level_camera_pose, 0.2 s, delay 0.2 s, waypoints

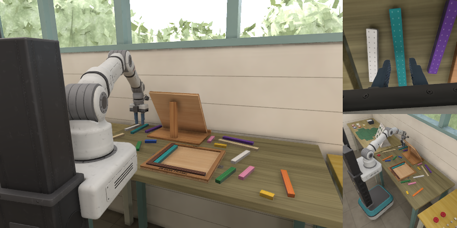R -209 392 1395, 0 100 0, 91 0 -42, 35. Base. Camera 440, 0 24 97, 100 2 0
R448598599500600500591500458035 B500500500

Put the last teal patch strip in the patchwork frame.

R448604599500600500591500458035
